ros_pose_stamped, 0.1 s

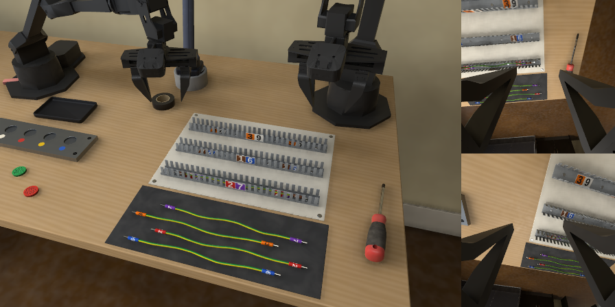R 302 34 140, 5 -1 -100, -20 98 -2, 66. L 382 375 206, 2 4 -100, 23 97 4, 56. Camera 941 306 566, -74 -15 -66, -18 98 -2
right_pose: {position: {x: 0.3016, y: 0.0341, z: 0.1398}, orientation: {x: -0.101, y: 0.995, z: -0.006, w: 0.023}}
right_gripper: {position: 0.0660}
left_pose: {position: {x: 0.3818, y: 0.3751, z: 0.2063}, orientation: {x: 0.117, y: 0.993, z: 0.021, w: 0.010}}
left_gripper: {position: 0.0561}

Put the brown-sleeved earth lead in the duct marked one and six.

right_pose: {position: {x: 0.3085, y: 0.0334, z: 0.1366}, orientation: {x: -0.159, y: 0.987, z: 0.001, w: 0.026}}
right_gripper: {position: 0.0516}
left_pose: {position: {x: 0.3854, y: 0.3696, z: 0.1966}, orientation: {x: 0.181, y: 0.983, z: 0.024, w: 0.015}}
left_gripper: {position: 0.0372}
